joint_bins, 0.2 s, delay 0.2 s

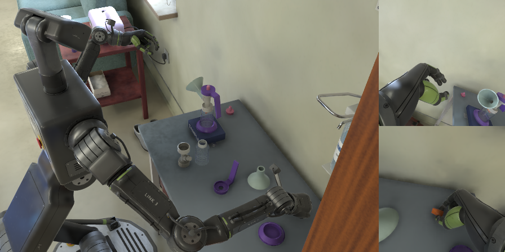R joints 31 57 -28 70 68 -45 28, 572 -473 21, 16 38 -91, 90 -43 -2, 5, tips 16 34 124, 16 62 125, 7 45 65, -10 42 58, -21 41 53. L joints 13 30 26 120 64 -73 42, 488 304 256, 42 -76 -50, -91 -38 -19, 22, tips 15 -28 125, 24 -65 125, 6 -65 125, -10 -40 66, -22 -39 60. Torso joints 407. Base. Camera -137 -935 1095, 40 62 -68, 84 -54 0

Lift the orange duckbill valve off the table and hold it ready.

128 128 128 128 128 128 128 10 127 122 129 127 133 129 128 128 128 128 128 128 128 128 128 128 128 128 128 128 128 128 59 128 128 128 128 128 128 128 128 128 128 128 128 128 128 128 128 128 128 128
